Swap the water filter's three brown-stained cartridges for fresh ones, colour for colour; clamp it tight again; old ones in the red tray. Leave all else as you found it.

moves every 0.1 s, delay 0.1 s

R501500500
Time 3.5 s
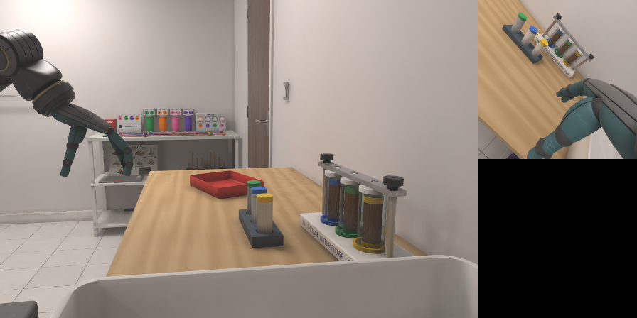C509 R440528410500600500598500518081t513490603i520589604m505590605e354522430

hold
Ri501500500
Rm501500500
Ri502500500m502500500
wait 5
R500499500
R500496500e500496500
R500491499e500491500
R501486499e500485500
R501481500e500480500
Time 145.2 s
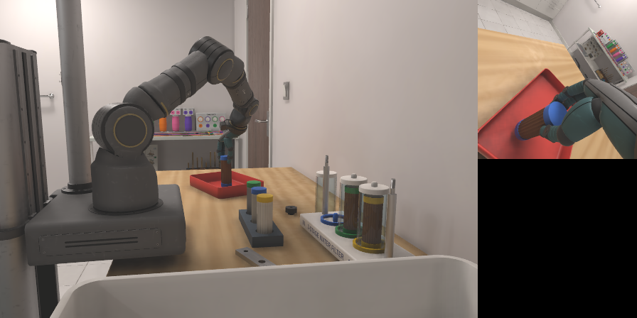C509 R490551571500600500450500586028t513519604i520559606m505559605e485478479

R500508499
Rt502532487i497481493m500483493
hold
hold
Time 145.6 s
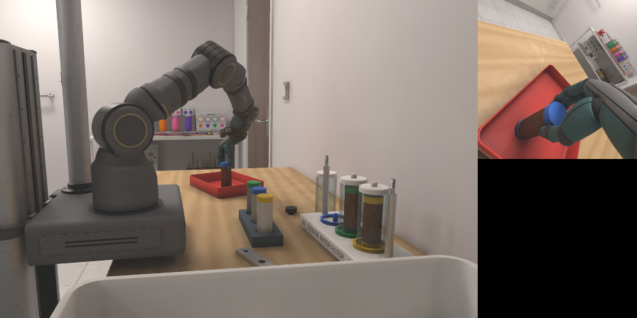C509 R490556571500600500450500586028t513519604i520559605m505559605e486479480

Rt503526492i498486496m500487495
R501500499500499500500t501509498i500495499m500496498
Rt501500500i500501500m500501500
R501498499t501499500i500502500
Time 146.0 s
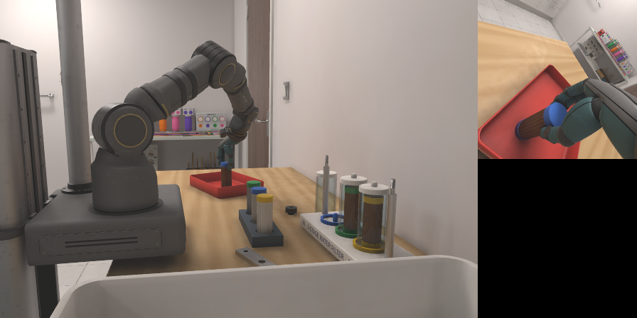C509 R490556571500600500450500586029t511517604i519559605m505559605e486479480

R500493499t501499500i500502500m500502500
R500485498t500499500i500502500m500502500
R501472496t500495499i500505500m500506500
R502464491500499500500t500491500i500510500m500510500
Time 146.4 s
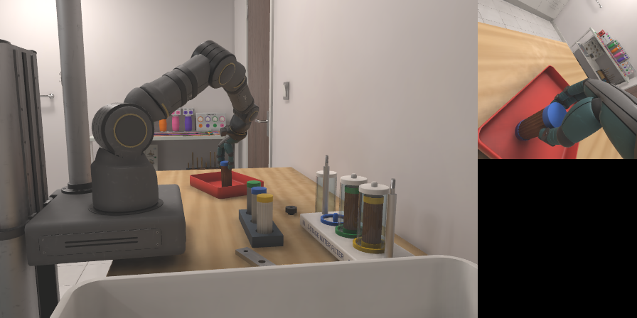C509 R490554571500600500449500586034t512515604i520562605m505562605e485479480

R506468478500498500500t501487500i500514500m500514500
R509478463500496500500t501491500i500510500m501509500
R514489448500495500500
R516495439500494501500i500501500
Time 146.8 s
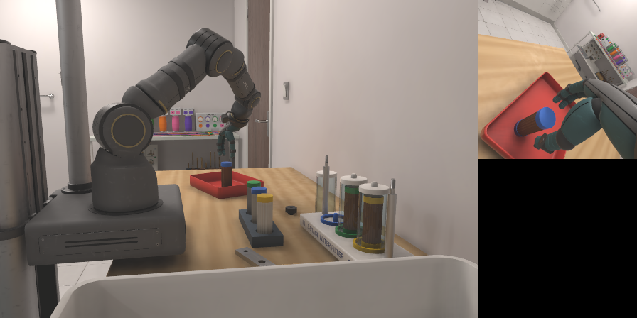C509 R492544565501600500447500585059t513504604i520575605m505575605e484472473

R517498434499493501500
R517499433499492501500
R517499433499492500500
R517499432500493500500
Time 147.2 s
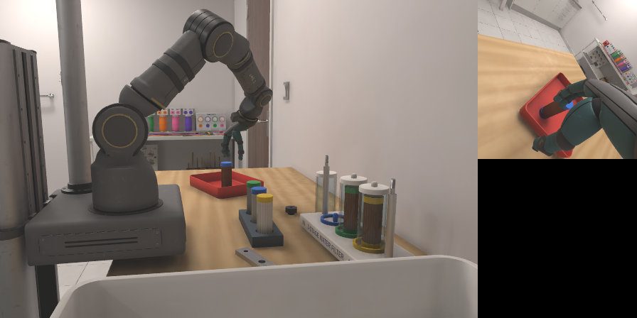C509 R497542543500600500441500581061t513502604i520576605m506576605e484466458

R517499432500493500500
R517500432500493501500
R517500433499492501500
R518499433499492501500
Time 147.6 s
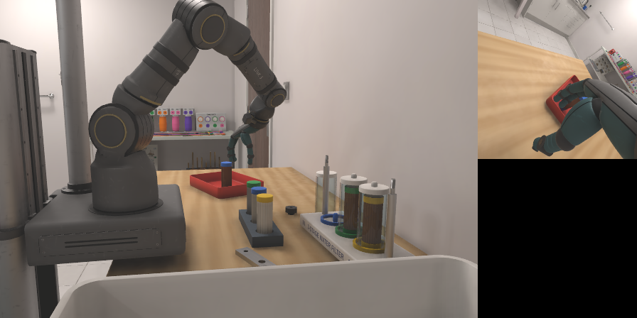C509 R503542520501600501434500575061t513502604i520576605m506576605e481461445

R518499433499493500500
R517499433499493500500
R516500436499493500500
R515500442500494500500
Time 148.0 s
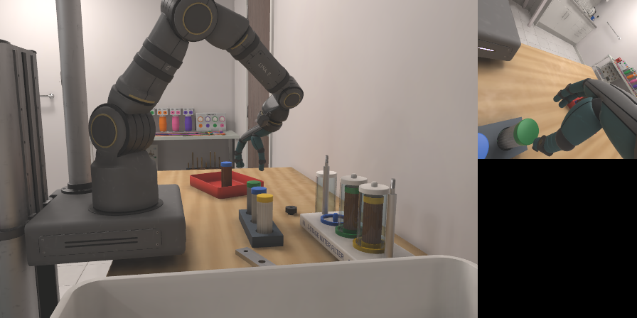C509 R509542497500600501428500569061t513502604i520576605m506576605e477459436

R512500455500495500500
R508499469e499503488
R505499484499498500500
R503500493
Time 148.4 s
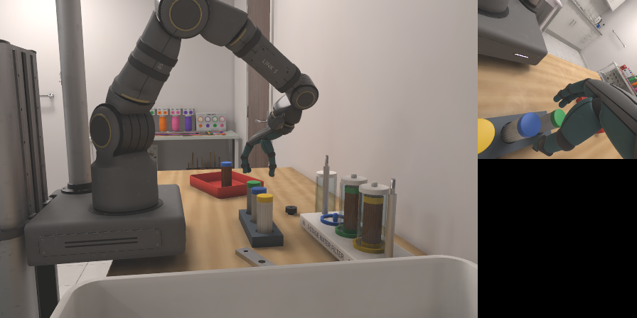C509 R513542480500600501424500565061t513502604i520576605m506576605e475459430

R501500498
hold
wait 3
R500500501
hold
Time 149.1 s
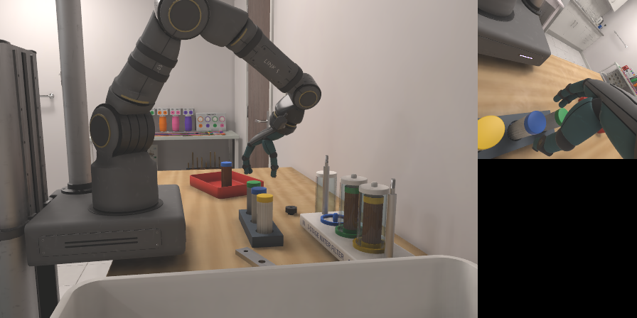C509 R513542478500600500423500564061t513502604i520576605m506576605e475459429

hold
hold
hold
R500506500t500507500i500495500m500495500
R500513500
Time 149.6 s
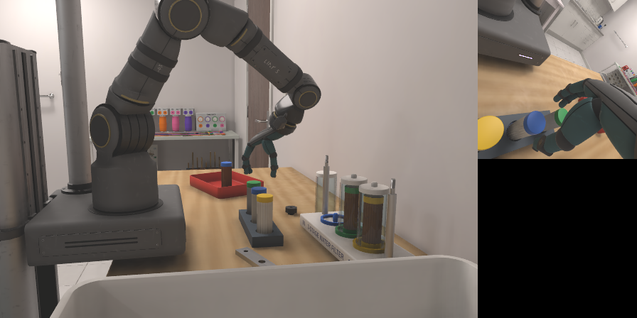C509 R513542478500600500423500564061t513502604i520576605m506576605e475459429

R499525500i500496500m500495500
R499533500t500504500m500498500
R499532499t500512500i500495500m500494499
R499525500t500500501i500498500m500499500
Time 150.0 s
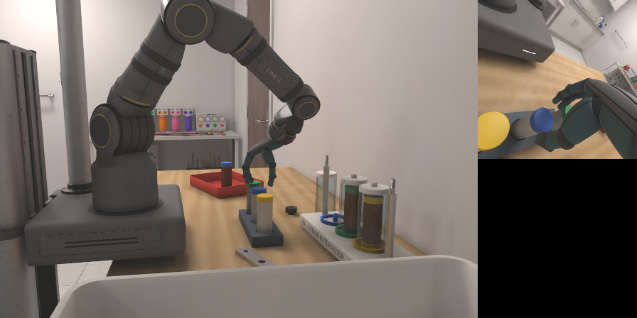C509 R513549479500600500423500564049t513509604i520571605m506570605e478462428

R500514500500500500500t500497500
hold
hold
hold
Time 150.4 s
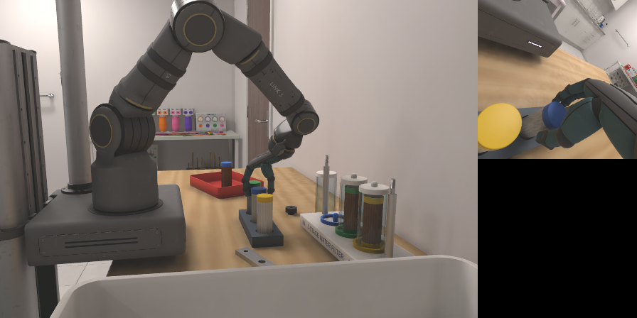C509 R512556479500600500423500564046t513510604i520569605m506569605e482465428

R500499499t500503500i500497500m500497500
Rt500509500i500492500m500491500
Rt500512500i500488500m500488500
Rt500511500i500488500m500488500
Rt500502500i500494500m500497500
